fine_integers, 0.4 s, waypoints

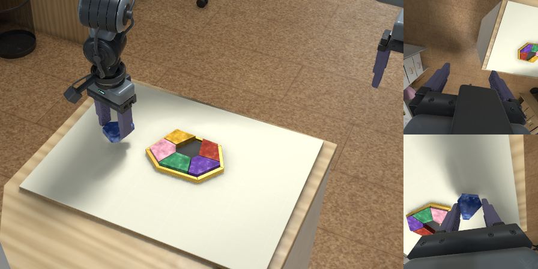R 444 -540 75, 0 0 -100, -19 -98 0, 51. L 389 15 340, 0 0 -100, 0 -100 0, 94. Camera 1213 38 955, -65 -31 -69, -44 90 0
44442,-54043,7482,31234,-3033,84,5068,38917,1464,33996,-31415,-13,21,9400

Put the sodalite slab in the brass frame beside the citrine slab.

40925,-42726,7362,31364,2329,-30,4099,38935,1446,34005,-31409,-19,7,9400
